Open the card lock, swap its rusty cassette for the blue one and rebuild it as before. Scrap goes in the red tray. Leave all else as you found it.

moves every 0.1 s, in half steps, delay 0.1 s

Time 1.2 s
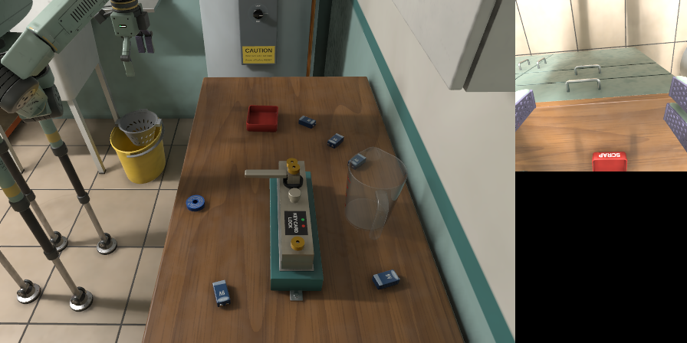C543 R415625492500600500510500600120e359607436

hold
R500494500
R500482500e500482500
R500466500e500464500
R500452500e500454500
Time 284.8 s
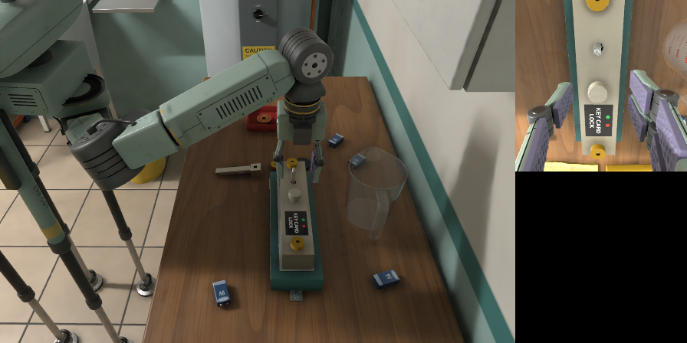C543 R515632396500600500600500499056e434605375

R517522604
R517542597
R517556589
R516570585
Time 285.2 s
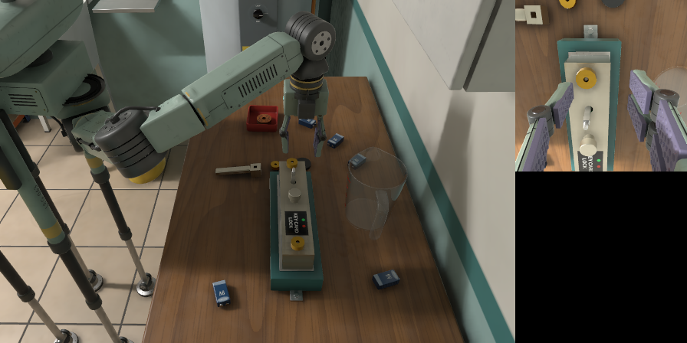C543 R519636418500600499600500499056e443604381

R513574577
R512576572
R512572565
R508554548
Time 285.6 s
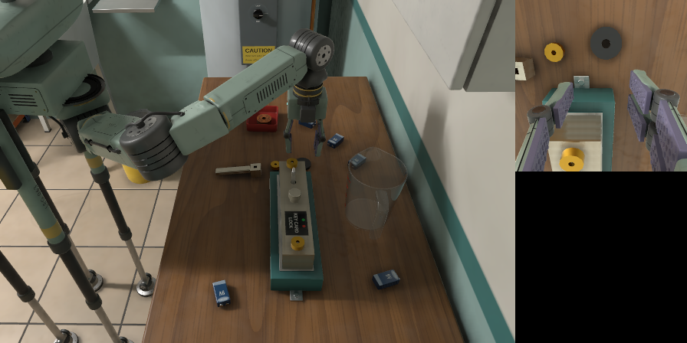C543 R522651435500600499600500499056e450610385

R505534530
R502516514
hold
R500500500
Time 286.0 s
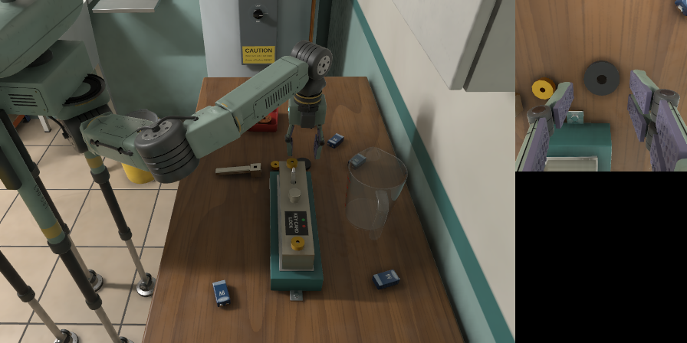C543 R524660443500600500600500499056e454614387

hold
R500502500
R502512499
R501524497
R501532497
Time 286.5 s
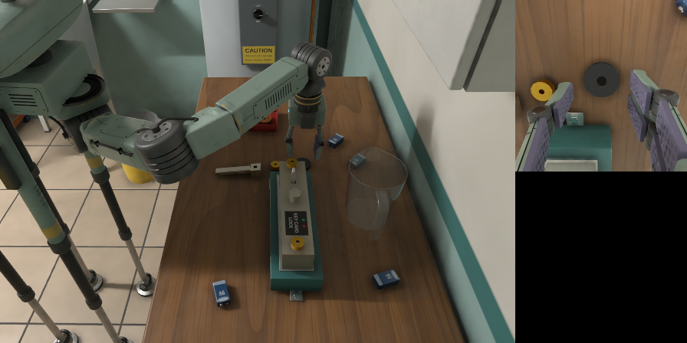C543 R524661443500600500600500499056e454614387

R502532499
R502526499
R500518500500498500478
R500510500
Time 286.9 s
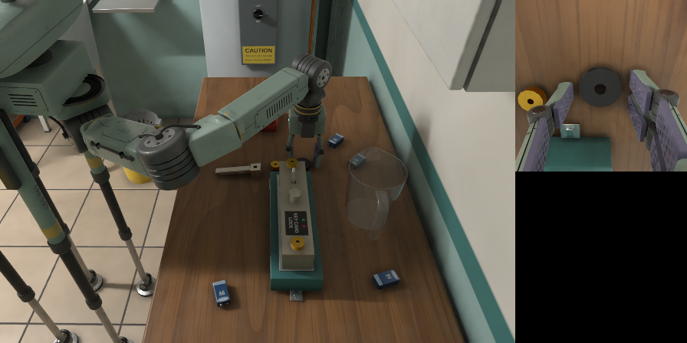C543 R524667442500600500600500499056e454617386

R500502500500502500500
hold
hold
R500496500
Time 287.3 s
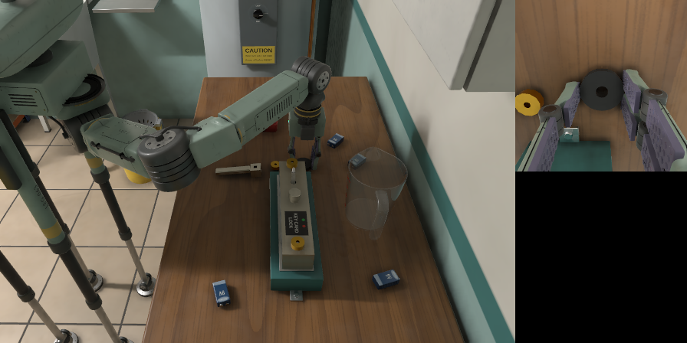C543 R524668442500600500600500499042e454618386

R499480498
R498458494502500499490
R495430476
R489412457500500500500
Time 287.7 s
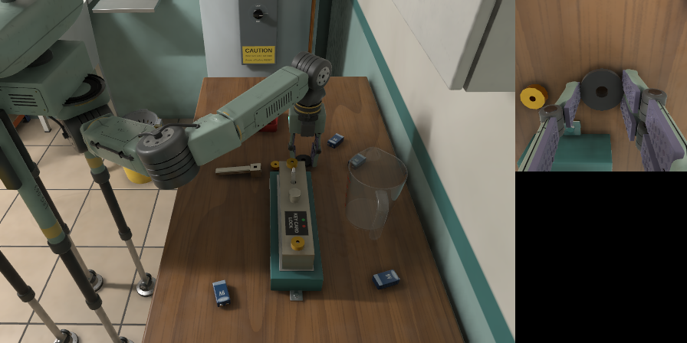C543 R524664442500600500600500499041e454616386

R485406444
R485408438
R482412428
R480424422
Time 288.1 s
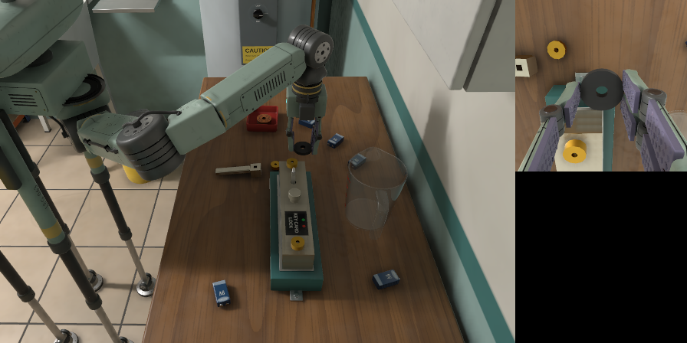C543 R521644431501600501600499499041e447608383

R479440410
R477454405
R478472415
R483488430
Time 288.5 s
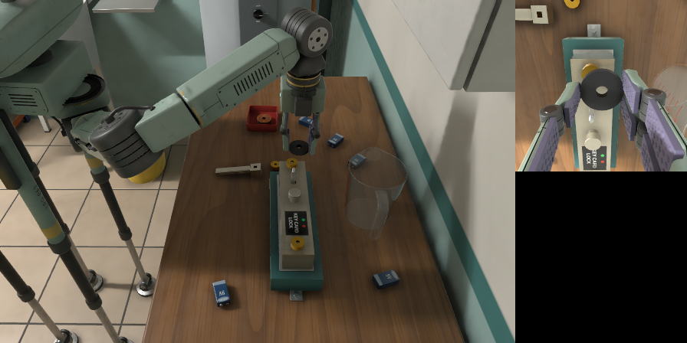C543 R517631412501600501600499499041e439603379

R490512459
R497528484
R501524497
R500510500
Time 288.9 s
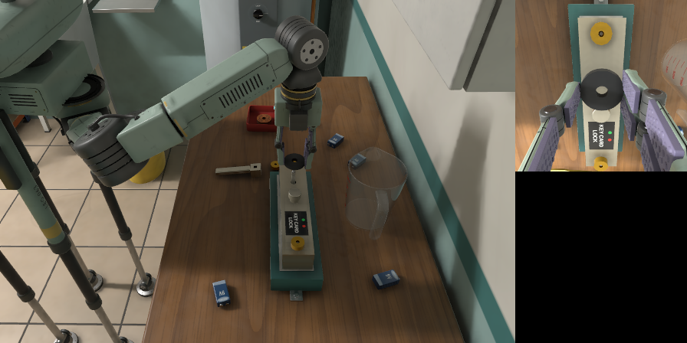C543 R514632402500600501600500499041e434604375

hold
hold
hold
R500504500
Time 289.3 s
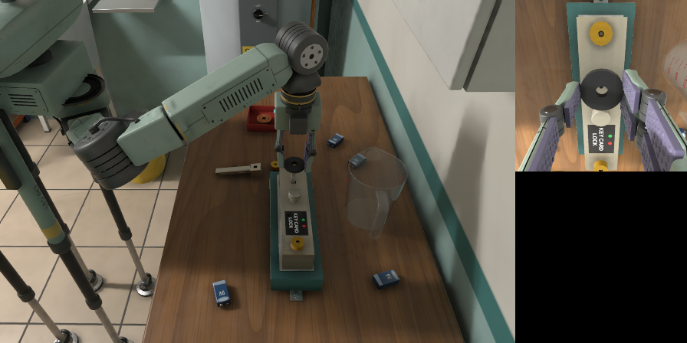C543 R514633402500600500600500499041e434605375

R500508500
R500512500
R502512499
R502512499
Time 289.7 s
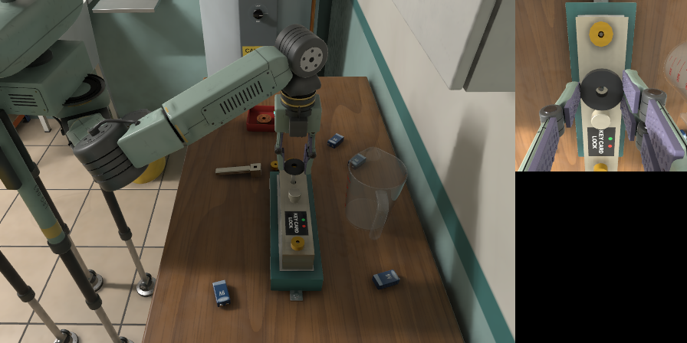C543 R514635402500600500600500499041e434606374

R500510500
R500510500
R500510500
R500512500
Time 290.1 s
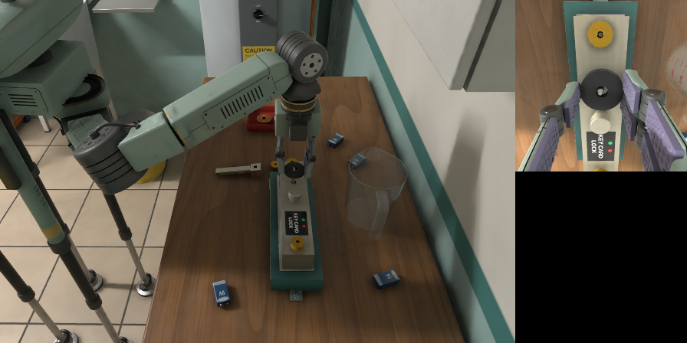C543 R514637402500600500600500499041e434607374

R500512500
R500512500
R500510500
R500510500
